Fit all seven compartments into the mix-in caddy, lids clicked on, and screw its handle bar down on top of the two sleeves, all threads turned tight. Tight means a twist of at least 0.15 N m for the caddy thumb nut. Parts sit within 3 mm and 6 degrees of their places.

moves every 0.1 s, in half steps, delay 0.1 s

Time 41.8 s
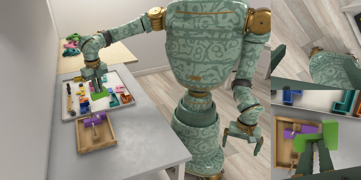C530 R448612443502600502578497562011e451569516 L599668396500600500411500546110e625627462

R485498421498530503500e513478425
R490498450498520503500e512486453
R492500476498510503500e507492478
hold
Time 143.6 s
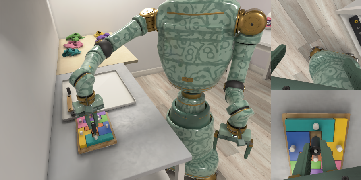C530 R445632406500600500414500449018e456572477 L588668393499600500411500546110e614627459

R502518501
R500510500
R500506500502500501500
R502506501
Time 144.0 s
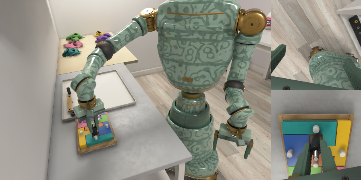C530 R445637406500600500414500449018e457574476 L588668393499600500411500546110e614627459

hold
hold
R500500500
hold
hold
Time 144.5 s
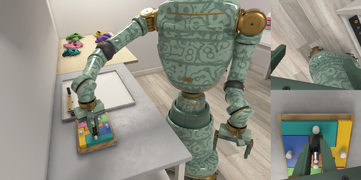C530 R445638406499600501414500449018e457574476 L588668393499600500411499546110e614627459

R502498501500500500511
hold
hold
hold
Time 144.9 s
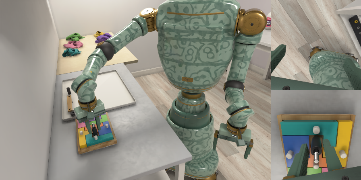C530 R445637406499600501414500449029e457574476 L588668393499600500411499546110e614627459

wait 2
R500480500
R500460500
R499442502
R499436504
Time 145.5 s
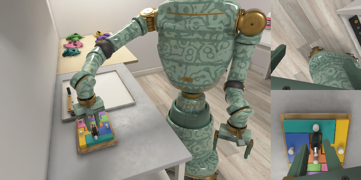C530 R445632405499600501414500449029e456572476 L588668393499600500411499546110e614627459

R492444516
R483458530500500500503
R468474556
R457486577500498500500
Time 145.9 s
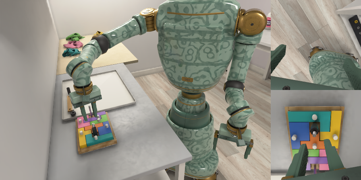C530 R443622410499600501414499449032e451566480 L588668393499600500411499546110e614627459

R450498591
R446504596500498500503e466506592
R445508598501498498500
R446512601501496498500
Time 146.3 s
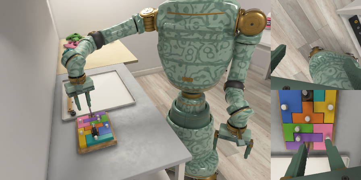C530 R432621429499600500415499448035e443566498 L587668393499600500411499545110e615627459

R446516601
R445516598500498500500
R446516596500498500500
R445516598
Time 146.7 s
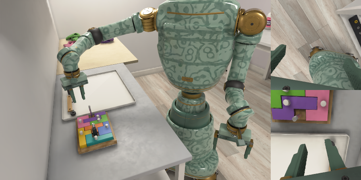C530 R420625450499600500416499446035e439565517 L588668393499600500411499546110e615627459

R445516598500496500500
R445516598
R445516598502498501500
R446516596502498501500
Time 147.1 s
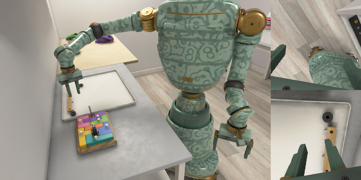C530 R408628471499600500417500444035e439562533 L588668393499600500411499546110e615627459

R446516596500498500500
R445516598500498500500
R445516598500498500500
R445514598500496500500
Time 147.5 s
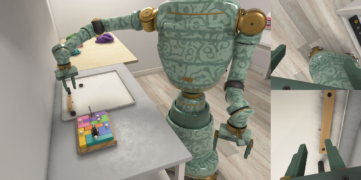C530 R396632491499600500418500443035e441558544 L588668393499600500411499546110e615627459

R450514591
R457512580
R469510558
R479506536502498501500
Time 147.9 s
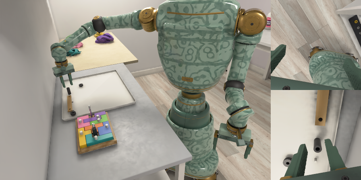C530 R386635509499600500419500442035e442555548 L588668393499600500411499546110e615627459

R490504515
R498500503
hold
hold
R500504500
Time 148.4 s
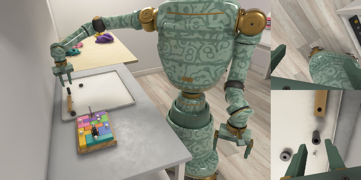C530 R384636513499600501419500441035e442556549 L588668393499600500411500546110e615627459

R500510500
R500520500
R500526500
R502530501
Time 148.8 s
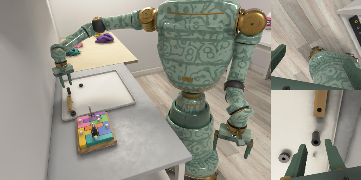C530 R384638512499600501419500441035e442557548 L588668393499600500411500546110e615627459

R502530501
R500524500
R500514500
hold
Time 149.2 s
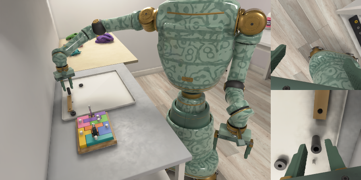C530 R384644512499600501419500441035e441560546 L588668393499600500411500546110e615627459

hold
R500500500500500500465
hold
hold
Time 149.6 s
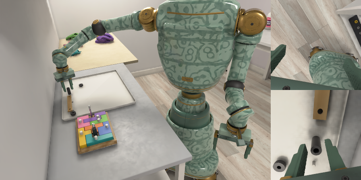C530 R384645512499600501419500441026e441560545 L588668393499600500411499546110e615627459

R502498501
hold
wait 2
R500474500
R501448498
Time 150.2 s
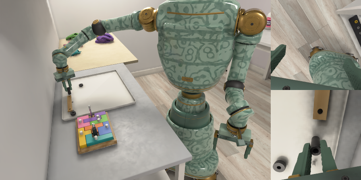C530 R384645512499600501419500441018e441560545 L588668393499600500411500546110e615627459

R508436491
R518438476
R534446453
R548452431
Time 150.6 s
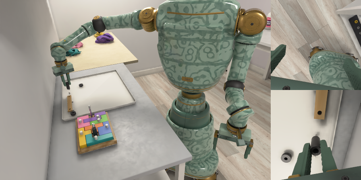C530 R386633510499600501419499441018e442555549 L588668393499600500411500546110e615627459

R558458416
R563464408
R565468404
R565470404
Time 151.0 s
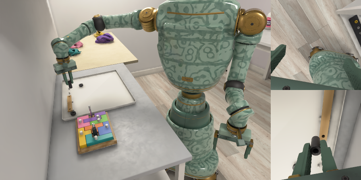C530 R397624493499600501419500441018e442554548 L588668393499600500411500546110e615627459

R567472405
R567474405
R565474404
R565476404
